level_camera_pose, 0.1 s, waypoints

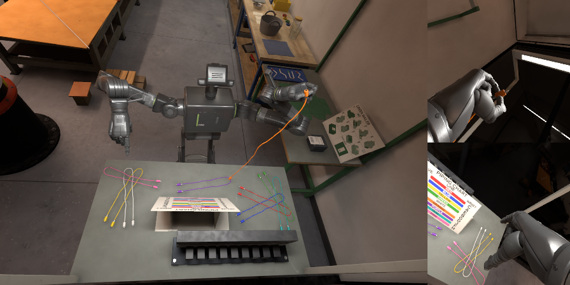R -253 731 476, 0 100 0, 12 0 -99, 72, tips 15 -12 123, 15 106 124, 6 43 74, -10 40 67, -22 39 60. L 417 437 551, -6 -41 -91, -86 48 -16, 2, tips 18 -34 106, 19 -57 108, 6 -46 63, -10 -43 56, -22 -42 51. Base. Camera 2057, 12 81 57, 99 -15 0
R437683369500600500512500401072t500500500i500500500m500500500r500500500l500500500 L604609388494459409414548484002t500500500i500500500m500500500r500500500l500500500 B500500500

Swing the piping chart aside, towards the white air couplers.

Ri501500500l500500501 L604609388494459409414548484001t501494497i502508496m500501500r500501500 B500501500
